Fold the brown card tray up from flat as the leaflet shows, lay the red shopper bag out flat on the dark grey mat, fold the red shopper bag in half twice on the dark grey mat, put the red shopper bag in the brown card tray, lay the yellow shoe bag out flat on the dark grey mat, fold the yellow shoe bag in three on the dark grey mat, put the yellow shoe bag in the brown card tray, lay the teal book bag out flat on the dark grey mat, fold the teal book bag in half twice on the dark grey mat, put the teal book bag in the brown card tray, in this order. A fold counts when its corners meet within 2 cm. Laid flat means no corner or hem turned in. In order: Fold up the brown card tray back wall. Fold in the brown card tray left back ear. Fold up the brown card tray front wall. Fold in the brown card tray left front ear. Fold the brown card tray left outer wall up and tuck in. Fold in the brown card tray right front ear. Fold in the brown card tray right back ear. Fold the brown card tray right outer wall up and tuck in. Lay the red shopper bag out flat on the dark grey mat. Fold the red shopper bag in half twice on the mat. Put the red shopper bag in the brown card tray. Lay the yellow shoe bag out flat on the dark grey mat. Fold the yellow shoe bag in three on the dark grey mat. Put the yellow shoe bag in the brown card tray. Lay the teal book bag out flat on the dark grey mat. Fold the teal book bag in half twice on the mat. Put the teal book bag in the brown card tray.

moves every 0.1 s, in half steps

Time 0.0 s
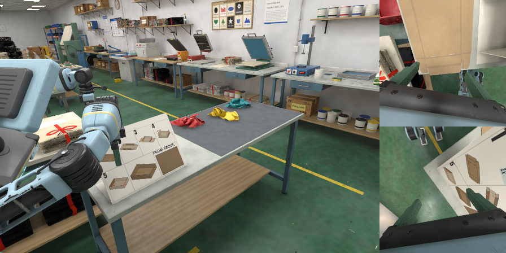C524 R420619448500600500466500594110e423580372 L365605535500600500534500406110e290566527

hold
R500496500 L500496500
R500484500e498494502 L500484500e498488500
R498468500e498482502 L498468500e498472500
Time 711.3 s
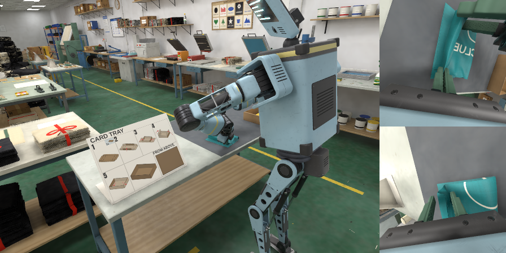C524 R525664581457585469558552563030e624609617 L547665561513581557558447562003e491591477

R498502498
hold
R500502500500500500497
hold
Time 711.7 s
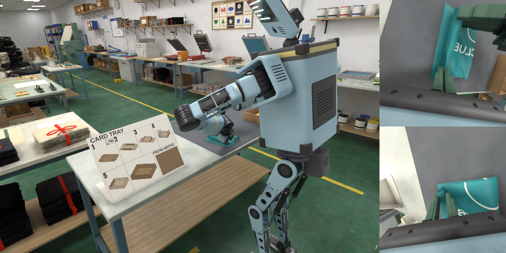C524 R525664581457585469558552563016e623609617 L547665561513581557558447562003e491591477

hold
R500500500500500500492
hold
R500500500500500500495
R500500500500500500495
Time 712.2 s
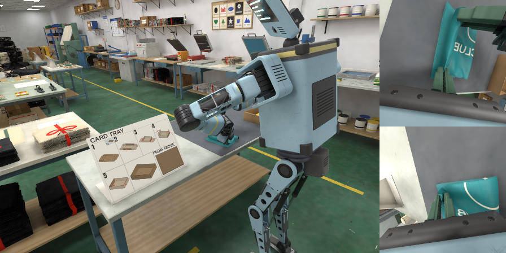C524 R525664581457585469558552563009e623609617 L547665561513581557558447562003e491591477

R500502500500500500495
R500502500500500500495
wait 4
R504500507
R509500512
R511500516
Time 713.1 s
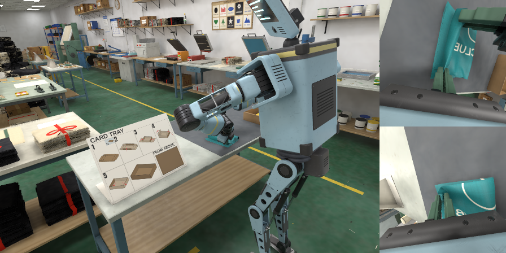C524 R526664582457585469558552563009e625609618 L547665561513581557558447562003e491591477

R511500512500500500510
hold
R498498500500500500508
R495496497
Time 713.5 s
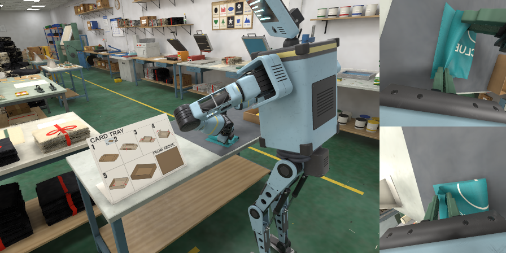C524 R527664584457585469558552563020e626609619 L547665561513581557558447562003e491591477

R495494497500500500510
R495496497
R497496496
hold
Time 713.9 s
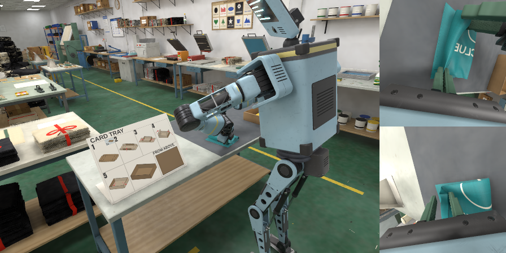C524 R526663583457585469558552563030e625609618 L547665561513581557558447562003e491591477

hold
hold
R510484508500500500495
R519468514502500498484
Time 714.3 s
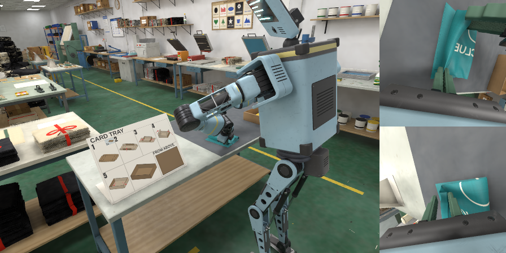C524 R528661584457585469558552563019e626609619 L547665561513581557558447562003e491591477

R518472517507500492500
R513486514510500488493
R510496510512498487500
R510500508513498485495
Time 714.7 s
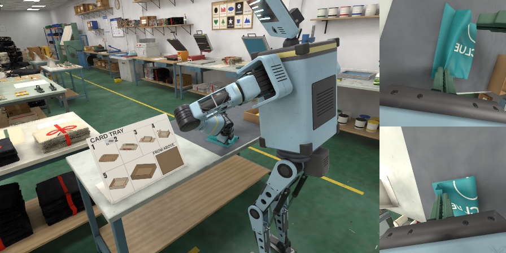C524 R531658587465591476562541567000e625605622 L547665561513581557558447562003e491591477

R508512507513500485500
R503526504514500487500
R498532500512500489500
R491524494510500490500
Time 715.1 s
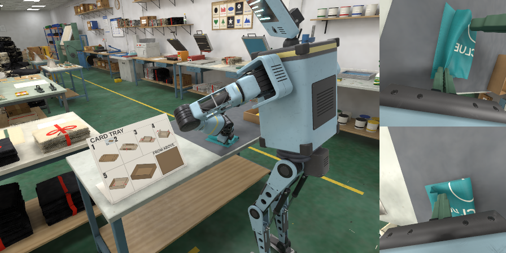C524 R531663588474595484565529570000e620603619 L547665561513581557558447562003e491591477

R485514487509500492500
R480504484507500494500
R480504482507500494500
R480502484507500494500
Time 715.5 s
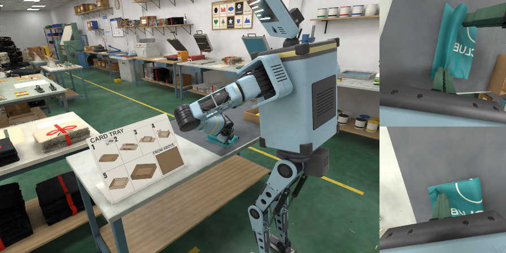C524 R528665585478597489566523571000e613602614 L547665561513581557558447562003e491591477

R480502484507500492500
R483504485507500492500
R485508487505500495500
R485508489505500497500
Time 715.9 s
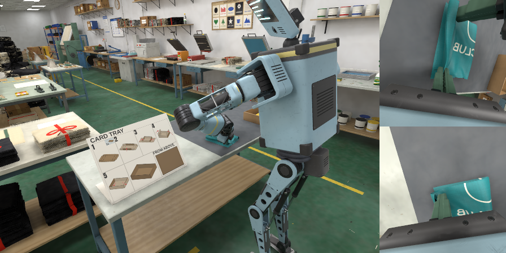C524 R523666581484598494568515572000e606600607 L547665561513581557558447562003e491591477

R486510491
R488512490
R492516493
R495516497
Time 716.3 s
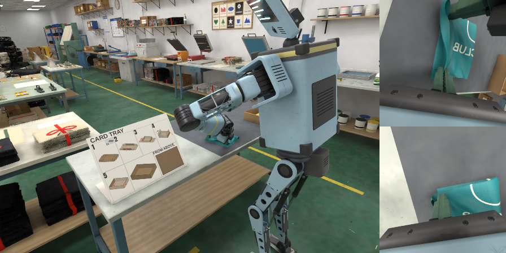C524 R521669579484599495568514572000e603600603 L547665561513581557558447562003e491591477

R498510498
hold
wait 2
R503502505502500498500
R509502512503500495500
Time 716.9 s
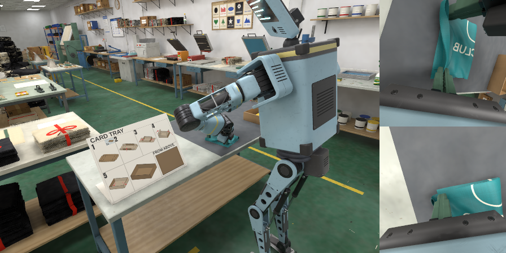C524 R521669580485599496568514572000e603600602 L547665561513581557558447562003e491591477

R512502518503500495500
R512502518505500495500
R511502516505500495500 L500500500
R510500516505500495500
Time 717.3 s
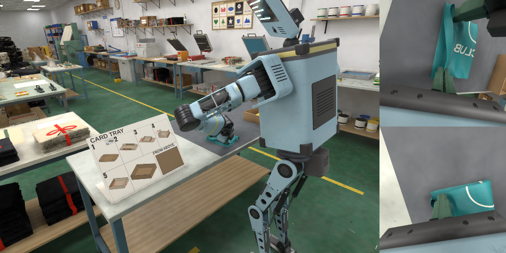C524 R523669583488599498568509573000e603600604 L547665561513581557558447562003e491591477

R511500516505500493500
R511502516
R506500509502500498500
hold
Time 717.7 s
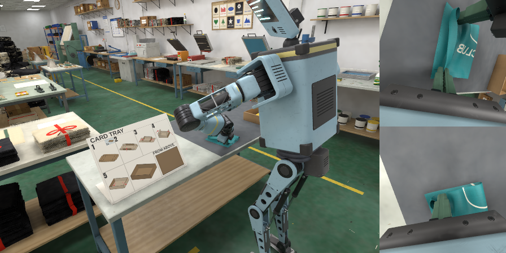C524 R526669586492600501568505573000e604599605 L547665561513581557558447562003e491591477

hold
R498502500502500498500
R498504498504500497512
R495502495504500497500
